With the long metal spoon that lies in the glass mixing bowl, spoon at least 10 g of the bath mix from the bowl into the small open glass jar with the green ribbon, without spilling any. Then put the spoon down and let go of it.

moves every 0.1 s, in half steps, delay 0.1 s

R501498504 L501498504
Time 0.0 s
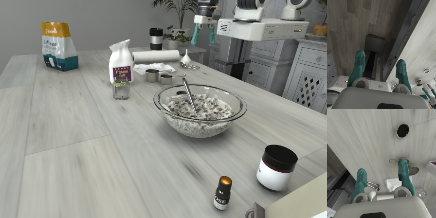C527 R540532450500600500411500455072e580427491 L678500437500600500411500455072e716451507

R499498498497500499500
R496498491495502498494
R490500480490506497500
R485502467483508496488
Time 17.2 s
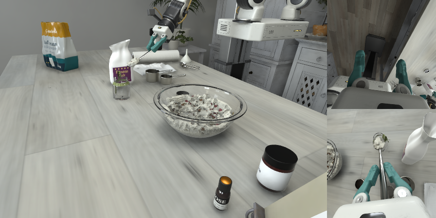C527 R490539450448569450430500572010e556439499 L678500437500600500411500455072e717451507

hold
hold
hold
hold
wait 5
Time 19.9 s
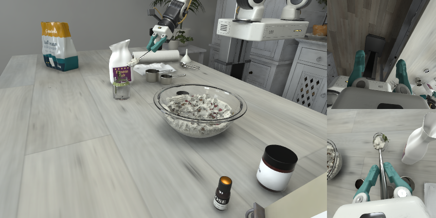C527 R490539450448569450430500572010e556439499 L678500437500600500411500455072e717451507

hold
hold
R499500498
R497502493500502500500
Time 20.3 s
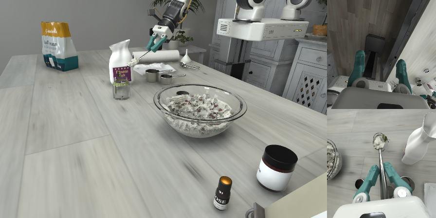C527 R490539450448569450430500572010e556439499 L678500437500600500411500455072e717451507

R490508485502504499500e499512470
R485510478501506497500e500516457
R481512473503508497500
R480512471505510496500
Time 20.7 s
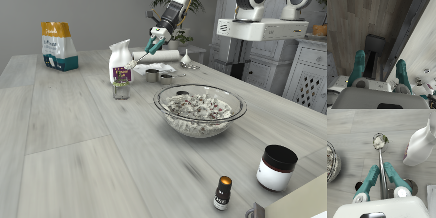C527 R487541446448570451432500573010e556441494 L678500437500600500411500455072e717451507

R481508475506508493500
R483502479509506490500
R486496486513502484500
R488490492515502483500
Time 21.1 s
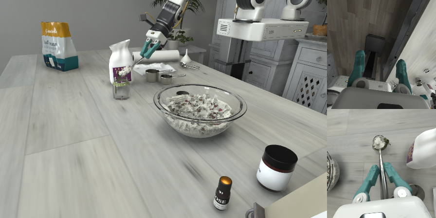C527 R483543440450575458436500577010e553445490 L678500437500600500411500455072e717451507

R485482495515502483500e458532562
R486480493516500481500e461538548
R484478493515500479500
R490480491514500477500
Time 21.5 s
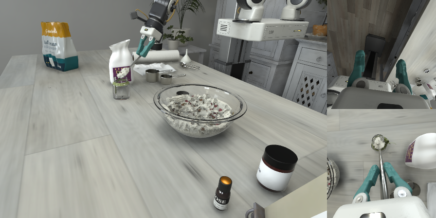C527 R480541438460586468437499578010e546451501 L678500437500600500411500455072e717451507

R490482491511504478500
R490484491509508479500
R492486490504512479500
R494488491500514478500e487538488
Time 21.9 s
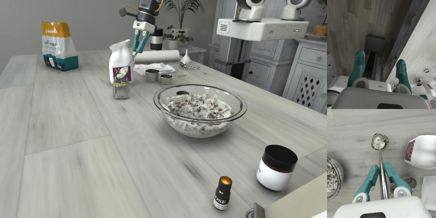C527 R478537436474594477439503579010e541458501 L678500437500600500411500455072e717451507

R495488493494520481500e486536493
R495490498493522481500e488534496
R497492499489524483500e488528503
R497494499487528484500e491522506
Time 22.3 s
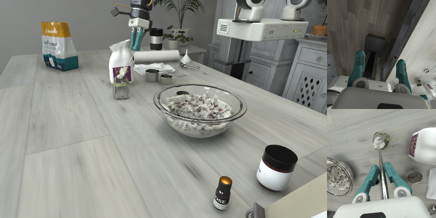C527 R476536434485596478451513586010e539465499 L678500437500600500411500455072e717451507

R500496500483530485500
R500496500481530486500
R502496499481530486500
R500496500481532486500
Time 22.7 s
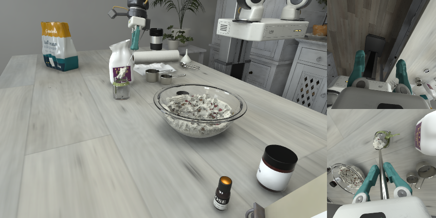C527 R476535433491595470472527592010e537468501 L678500437500600500411500455072e717451507

R501496502481532486500
R501496502481532486500
R503496501483530485500
R501496502485526489500
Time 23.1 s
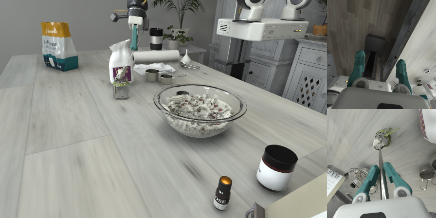C527 R476535433492591459497541591010e537468505 L678500437500600500411500455072e717451507

R501496502491516493500
hold
R501496504503492503500
R501496504510480509500
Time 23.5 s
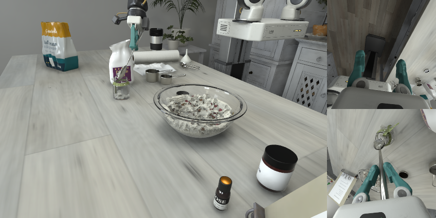C527 R475535433492589454511546588010e537468507 L678500437500600500411500455072e717451507

R502494506516472513500
R502494506517470515500
R502494506517470515500
R502496506519468514500
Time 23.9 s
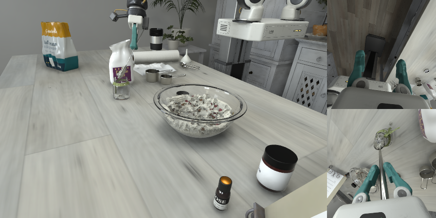C527 R476534433492592461492538592010e537468505 L678500437500600500411500455072e717451507

R502496506519468514500
R501494504517468515500
R502494506518468517500
R504494505518468517500
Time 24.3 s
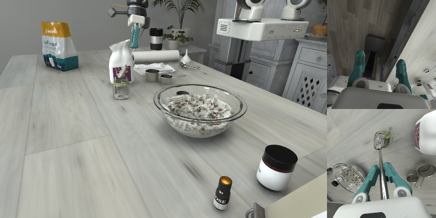C527 R476534434491595471468524591010e537468501 L678500437500600500411500455072e717451507

R504494505517470515500
R502496506517472515500
R506498509511476517500e507480497
R511500511504480520500e510468513
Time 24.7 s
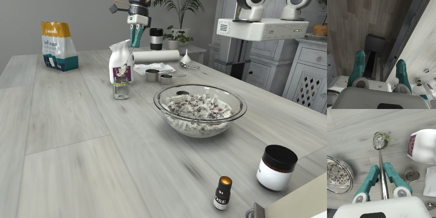C527 R476533434485597481446508584010e538466499 L678500437500600500411500455072e717451507

R512504514495486524500e510462530
R517508515487492527500e516454534
R518512519481498527500e523450525
R520514518477500529500e527450513
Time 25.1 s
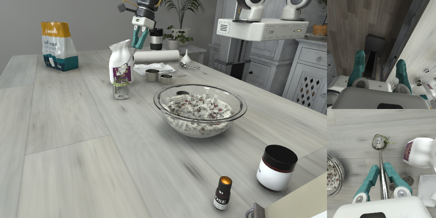C527 R478535436471593477437500577010e541458504 L678500437500600500411500455072e717451507

R517514515479500523500e527458498
R515512511482498520500
R513514510486500519500
R517520510488500513500
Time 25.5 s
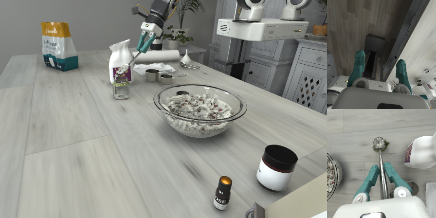C527 R481538439455582464436500577010e547448503 L678500437500600500411500455072e717451507

R514506507489500511500
R505490507488500513500e555496407
R501492508489502515500
R501498508492502512500
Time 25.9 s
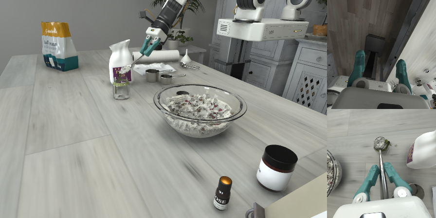C527 R484541440449574456436501577010e559443482 L678500437500600500411500455072e717451507

R502502510495502509500 L500498504
R500500506496500506500
hold
hold
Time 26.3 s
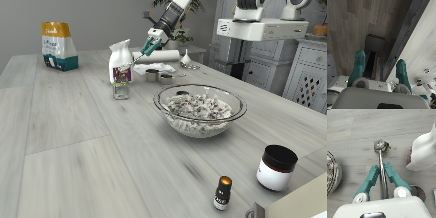C527 R484541441443568453437500577010e562445477 L678500437500600500411500455072e716451507

hold
hold
hold
hold
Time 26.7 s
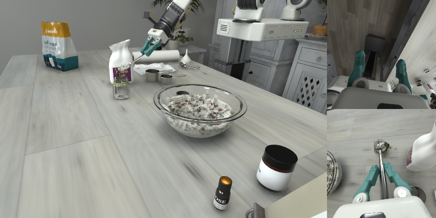C527 R484541441443568453436500577010e562445477 L678500437500600500411500455072e717451507

hold
hold
hold
hold
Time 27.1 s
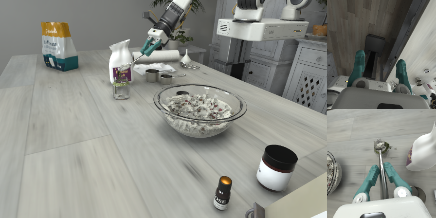C527 R484541441443568453436500577010e562445477 L678500437500600500411500455072e716451506

hold
hold
hold
hold
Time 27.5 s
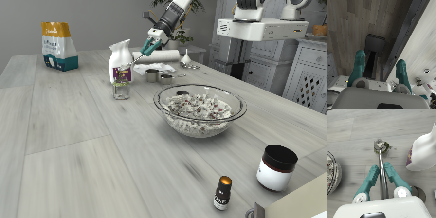C527 R484541441443568453436500577010e562445477 L678500437500600500411500455072e716451506

hold
hold
hold
hold
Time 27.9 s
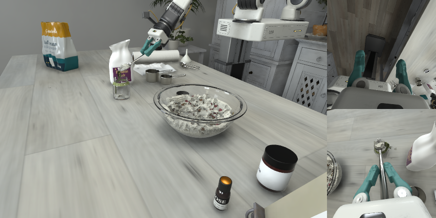C527 R484541441443568453436500577010e562445477 L678500437500600500411500455072e716451506

hold
hold
hold
hold
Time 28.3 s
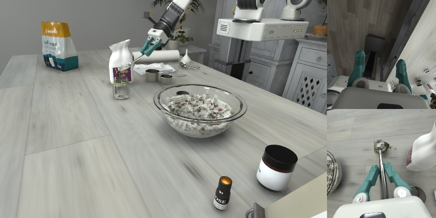C527 R484541441443568453436500577010e562445477 L678500437500600500411500455072e716451506

hold
hold
hold
hold
